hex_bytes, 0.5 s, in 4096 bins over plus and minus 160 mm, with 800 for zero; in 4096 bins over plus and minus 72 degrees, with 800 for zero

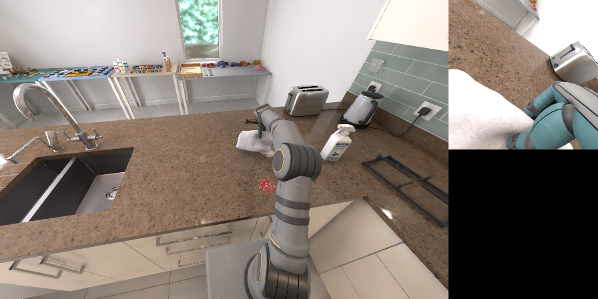R 198 496 649, 0 100 0, 44 0 90, 7, tips 9 23 105, 18 41 105, 4 44 106. Base. Head -9 43. Camera 620, 0 68 73, 100 0 0

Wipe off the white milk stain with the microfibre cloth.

7F9802AFC800800800FFF800800800800800800800800800800800800800800
